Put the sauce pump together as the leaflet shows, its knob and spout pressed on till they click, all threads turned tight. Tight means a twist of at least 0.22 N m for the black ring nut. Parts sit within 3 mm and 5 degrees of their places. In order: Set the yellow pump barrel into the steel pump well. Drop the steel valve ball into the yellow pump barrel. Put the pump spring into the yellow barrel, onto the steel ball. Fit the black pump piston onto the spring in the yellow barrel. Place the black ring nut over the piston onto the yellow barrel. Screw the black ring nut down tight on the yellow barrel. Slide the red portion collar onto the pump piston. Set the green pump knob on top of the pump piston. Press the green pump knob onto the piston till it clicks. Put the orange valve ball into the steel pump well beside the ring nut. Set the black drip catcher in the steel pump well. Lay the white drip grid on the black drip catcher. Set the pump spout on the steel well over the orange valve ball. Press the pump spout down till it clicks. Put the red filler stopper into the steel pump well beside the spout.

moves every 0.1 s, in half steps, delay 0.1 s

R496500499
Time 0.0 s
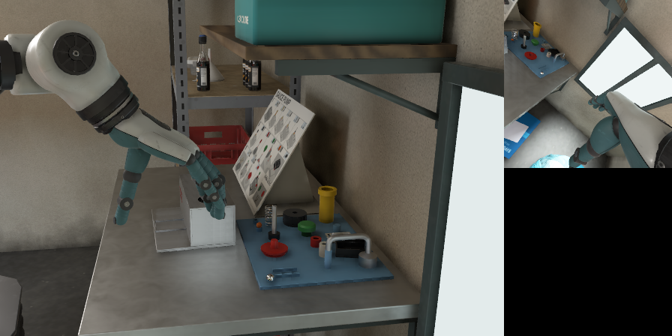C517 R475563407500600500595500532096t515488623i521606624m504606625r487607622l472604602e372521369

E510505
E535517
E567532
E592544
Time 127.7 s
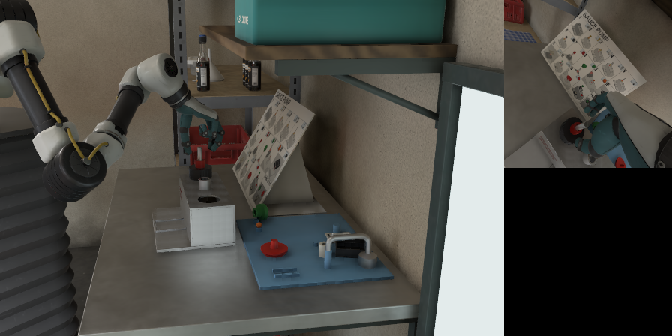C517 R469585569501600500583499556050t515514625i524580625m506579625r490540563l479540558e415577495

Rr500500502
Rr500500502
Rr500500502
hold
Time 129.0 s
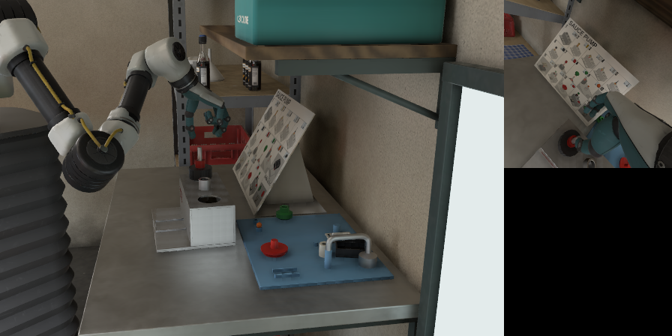C517 R472575574494599511588500548050t515514625i524579625m506579625r490540566l478540559e425572497

hold
R498498502
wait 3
Rt500499500i500502500m500498500
Rt500492501i498510502m499485493
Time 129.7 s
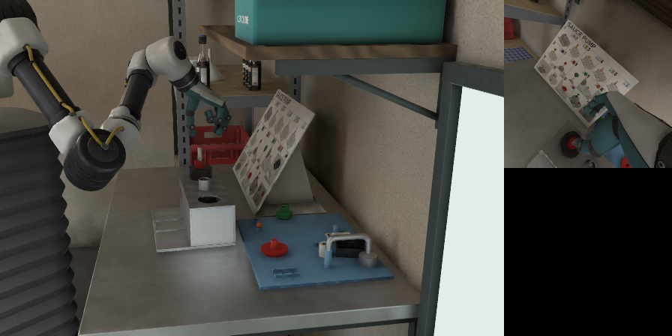C517 R472575574494599511588500548050t515514625i524579625m506579625r490540566l478540559e425571496

Rt500483500i495519500m499472477
Rt500477499i494522498m500469459
Rt500481498i493516497m500479458
Ri498509498m500492474
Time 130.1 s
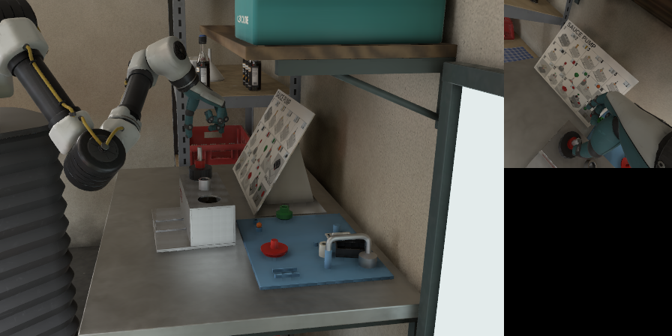C517 R472575574494599511588500548067t515492624i518603625m505545586r490540566l478540559e425571496

Rt500496499i497503499m501499490
Rm501500496
Rt500504501i498498501
R517498502500504500500t500511501i499488501
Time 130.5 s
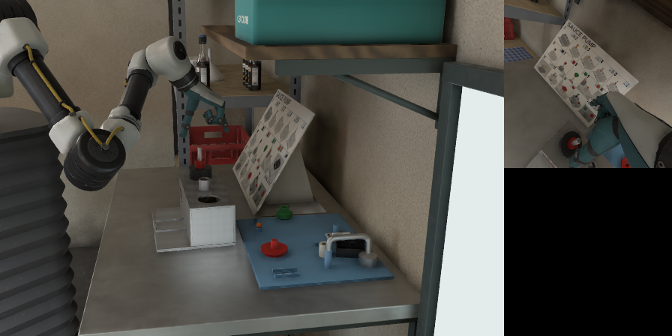C517 R472575574494599511588500548071t515489623i515605624m506544575r490540566l478540559e425571496

R541496499502508502500t500512501i500489502
R559506487507518505500t500513500i500486501
R562520472510528508500t500511500i500487500
R553534462512534510500t500512500
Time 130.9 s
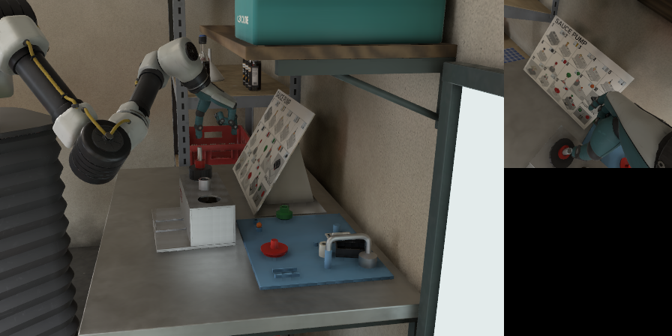C517 R483577572492598515593502537047t515504624i515588626m507544574r490540566l478540559e430563489

R543538460512536510500t500514500i500490500
R534540460513536512500t500512500i500489500
R531542463513534514500t500502500i500496500
R533546462514534515500i500499500
